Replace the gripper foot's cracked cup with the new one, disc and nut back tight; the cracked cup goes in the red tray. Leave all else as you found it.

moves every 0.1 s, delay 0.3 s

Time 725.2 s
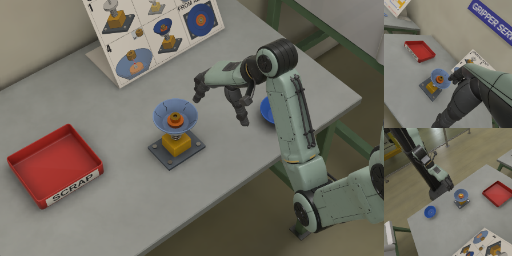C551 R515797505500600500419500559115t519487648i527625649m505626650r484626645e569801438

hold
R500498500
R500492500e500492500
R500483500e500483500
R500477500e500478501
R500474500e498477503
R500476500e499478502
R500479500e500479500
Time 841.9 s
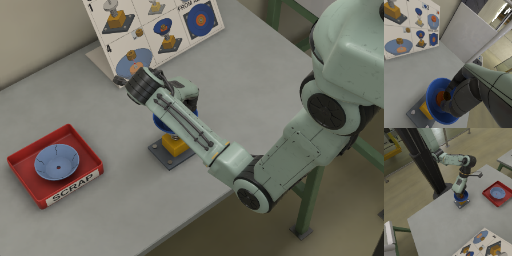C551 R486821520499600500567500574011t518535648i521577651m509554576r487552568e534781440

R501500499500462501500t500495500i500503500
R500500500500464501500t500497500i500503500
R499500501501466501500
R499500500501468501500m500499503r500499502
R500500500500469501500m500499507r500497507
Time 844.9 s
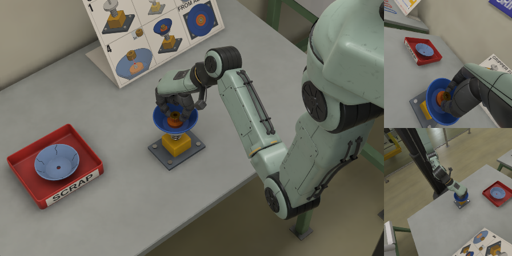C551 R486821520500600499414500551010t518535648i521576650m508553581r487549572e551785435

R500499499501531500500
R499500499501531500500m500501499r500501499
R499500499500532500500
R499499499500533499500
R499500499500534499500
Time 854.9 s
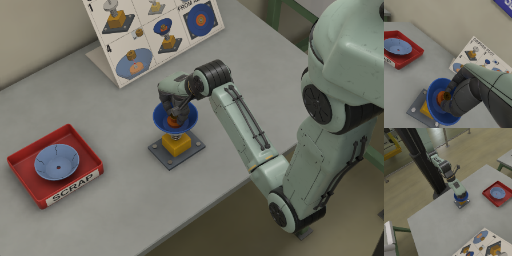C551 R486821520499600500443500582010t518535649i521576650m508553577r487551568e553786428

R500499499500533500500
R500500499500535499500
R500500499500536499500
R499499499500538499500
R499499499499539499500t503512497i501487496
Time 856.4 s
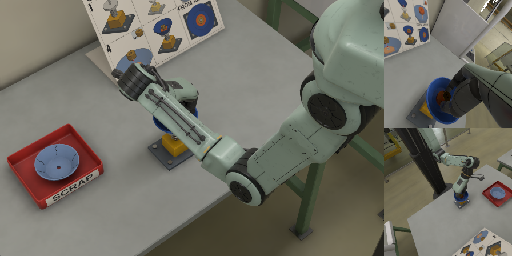C551 R486821520500600500575500566014t518533649i521579650m508554576r487551568e531780442

R500500500500481500500i500499500m500500503r500500505
R500500500500465500500m500500503
R501500500500460500500m499500503r500500502
R501500500501461501500
R500500500501462501500m500500502
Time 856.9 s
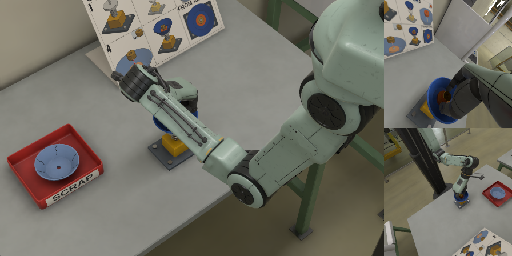C551 R486821520500600499566500575020t519529649i520584650m508553585r487549578e534781440

R500500500500464501500m500500502
R500500500500467501500i500499500
R500499500501469501500
R500499500501469501500
R501500500500469501500
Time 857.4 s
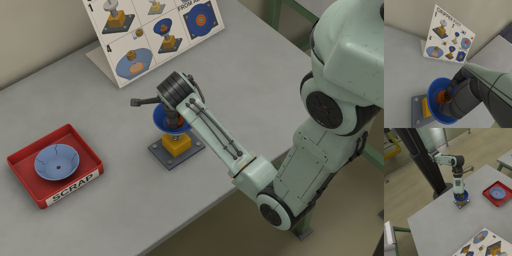C551 R486821520501600499499501600020t519529649i520584650m508553589r487549579e548785430

R501500500500470501500
R500500500500470501500
R500500500500470501500
R500500501499470501500
R500500501499468500500
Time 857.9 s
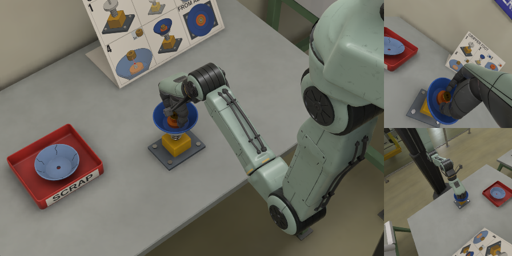C551 R486821520501600500443500582019t519529649i520583650m508553589r487549579e553786428

R500499501500466500500
R500499500500466500500
R500500500499465500500t500504500i500496500
R500500500499463500500t500505500
R500500500499462500500i500495500
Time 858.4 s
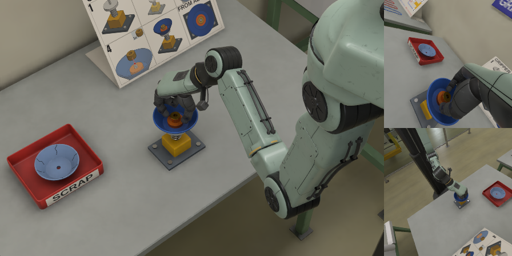C551 R486821520500600501406500535019t519529649i520583650m508553589r487549579e551784438

R500500501499462499500t500504500i500495500
R500500501499463499500t500499500i500495500
R500499500499464499500t500500499i500499500
R500499499499488499500t500506498i501494498m500500499r500500499
R500500500499523499500t501513497i502488496m500500496r500500496
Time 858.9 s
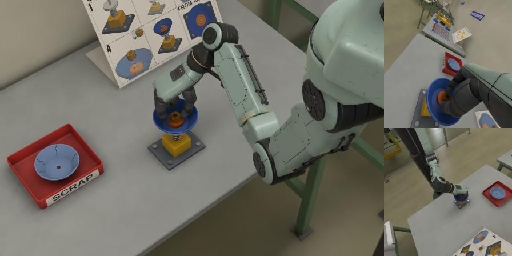C551 R486821520500600501406500465013t520534649i520578650m508553589r487549579e544778456

R501500499500541500500t501515497i502485496
R502499498500545500500t502515497i502487496m500500496r500500496
R501500499500544500500t503514497m500500496r500500497
R500500499500542500500i502485496m500500496r500500497
R500500498501539500500t505513497i502486496m500500496r500501497
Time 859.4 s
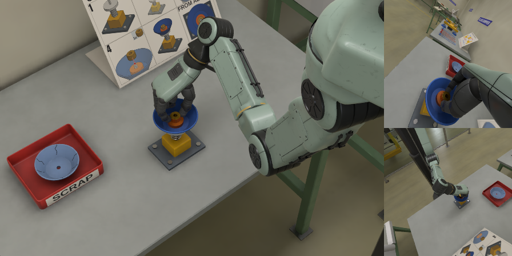C551 R486821520500600500405501468010t518535648i521576650m508553586r487549576e544778456

R500500498501536500500
R500500498501534501500m500500496r500501497
R499500499501532500500
R499500499500532500500m500500497r500501497
R499500498500532500500
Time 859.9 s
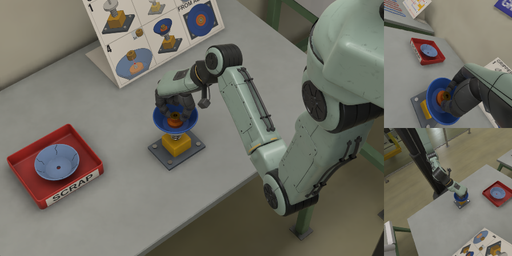C551 R486821520501600499410501543010t518535648i521577650m508553581r487550572e551785436

R499500498501531500500m500501498r500501498
R499500498501530500500
R499500499501531500500
R498500499500531500500
R498500499500532500500
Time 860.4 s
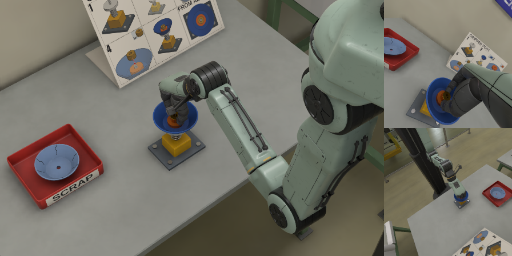C551 R487821520500600499450501587010t518535648i521577650m508554577r487551568e553786428

R498500499500534499500
R498500499500536499500
R498500500500538499500
R498500500500541499500
R498500500500541499500t503508498i501491498
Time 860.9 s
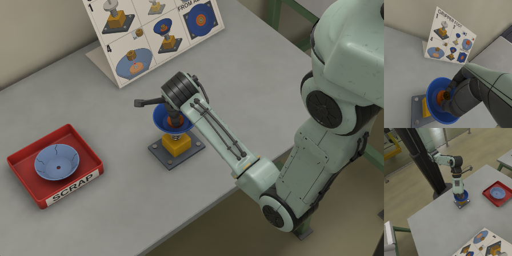C551 R487821520499600499509501600010t519536648i521577650m508554576r487551567e547785431

R498500500500535499500t500501500i500499500
R498500500500519499500t500499500i500501500
R499500500500489500500
R500500500500466500500t501499500i500500499
R501499499500460500500t500499500i500501500
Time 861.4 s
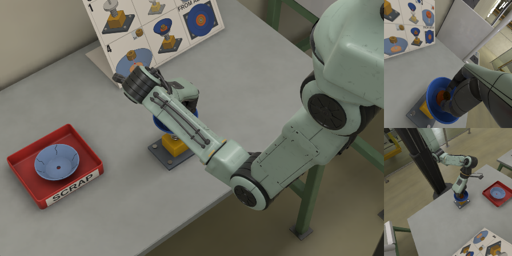C551 R487821520499600500573500569011t519535648i520578650m508554576r487551567e532780441

R500499499500460500500t500496500i499504500
R500499501501462501500
R500500501501464501500
R500500500501465501500m500499506r500498505
R500499500501467501500t501499500m500498509r500497507
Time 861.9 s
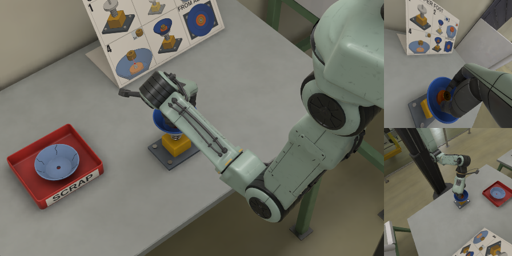C551 R486821520501600499529501596015t519533648i520581650m508554576r487551567e543784434

R500499500500469501500m500498509r500498509
R500500500500469501500m500498505r500499507
R500500500500469501500m500499504r500500505
R500499501500470501500m500500503
R500499501500470501500
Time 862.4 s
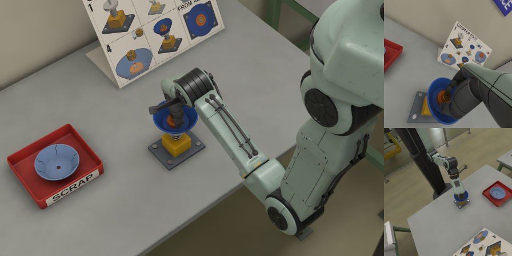C551 R486821520501600499465501594018t519530648i520583650m508552584r487548574e552786428

R501500500500469500500m500501502r500500501
R501500500500468500500
R500500501499466501500m500501501
R499500501499465500500i500499500
R500500500499464500500t500504500i501495500
